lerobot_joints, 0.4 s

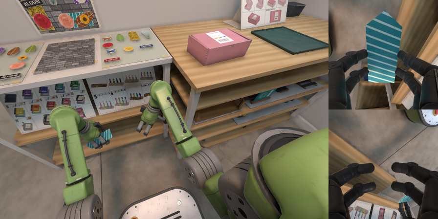R joints -9 -22 91 46 77 -143 -67, 474 -48 564, 0 35 -94, -77 60 22, 25, tips 19 -21 130, 18 21 131, -18 21 130, -18 -21 131. L joints 2 -18 72 69 66 -143 -109, 511 173 544, 20 -14 -97, 96 22 17, 49, tips 18 31 146, 18 -34 146, -18 -35 146, -18 31 146. Torso joints 301. Base. Head -19 50. Camera 105 -25 1143, 61 -21 -77, -32 -95 0
{"right_j1.pos": -9.1, "right_j2.pos": -22.3, "right_j3.pos": 91.3, "right_j4.pos": 46.0, "right_j5.pos": 77.2, "right_j6.pos": -142.6, "right_j7.pos": -67.3, "right_grip.pos": 20, "right_thumb_x.pos": 18.5, "right_thumb_y.pos": -20.7, "right_thumb_z.pos": 130.0, "right_index_x.pos": 18.4, "right_index_y.pos": 20.7, "right_index_z.pos": 130.6, "right_middle_x.pos": -18.4, "right_middle_y.pos": 21.1, "right_middle_z.pos": 130.3, "right_ring_x.pos": -18.4, "right_ring_y.pos": -20.7, "right_ring_z.pos": 130.6, "left_j1.pos": 1.5, "left_j2.pos": -18.4, "left_j3.pos": 71.8, "left_j4.pos": 69.1, "left_j5.pos": 65.5, "left_j6.pos": -143.5, "left_j7.pos": -109.1, "left_grip.pos": 39, "left_thumb_x.pos": 18.1, "left_thumb_y.pos": 31.2, "left_thumb_z.pos": 146.4, "left_index_x.pos": 18.4, "left_index_y.pos": -33.8, "left_index_z.pos": 146.2, "left_middle_x.pos": -18.4, "left_middle_y.pos": -34.6, "left_middle_z.pos": 146.4, "left_ring_x.pos": -18.4, "left_ring_y.pos": 30.6, "left_ring_z.pos": 146.4, "t1.pos": 300.7, "forward.pos": 0.0, "left.pos": 0.0, "turn_left.pos": 0.0, "pan.pos": -18.9, "tilt.pos": 49.8}

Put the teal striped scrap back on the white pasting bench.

{"right_j1.pos": -9.1, "right_j2.pos": -22.4, "right_j3.pos": 91.1, "right_j4.pos": 46.2, "right_j5.pos": 77.2, "right_j6.pos": -142.6, "right_j7.pos": -67.3, "right_grip.pos": 20, "right_thumb_x.pos": 18.5, "right_thumb_y.pos": -20.6, "right_thumb_z.pos": 130.1, "right_index_x.pos": 18.4, "right_index_y.pos": 20.6, "right_index_z.pos": 130.6, "right_middle_x.pos": -18.4, "right_middle_y.pos": 20.5, "right_middle_z.pos": 130.4, "right_ring_x.pos": -18.4, "right_ring_y.pos": -20.5, "right_ring_z.pos": 130.5, "left_j1.pos": 1.4, "left_j2.pos": -18.4, "left_j3.pos": 71.7, "left_j4.pos": 69.1, "left_j5.pos": 65.7, "left_j6.pos": -143.7, "left_j7.pos": -108.9, "left_grip.pos": 27, "left_thumb_x.pos": 18.1, "left_thumb_y.pos": 21.4, "left_thumb_z.pos": 144.0, "left_index_x.pos": 18.4, "left_index_y.pos": -19.4, "left_index_z.pos": 143.5, "left_middle_x.pos": -18.4, "left_middle_y.pos": -20.5, "left_middle_z.pos": 143.5, "left_ring_x.pos": -18.4, "left_ring_y.pos": 18.2, "left_ring_z.pos": 143.9, "t1.pos": 310.3, "forward.pos": 0.0, "left.pos": 0.1, "turn_left.pos": 0.0, "pan.pos": -18.8, "tilt.pos": 49.8}
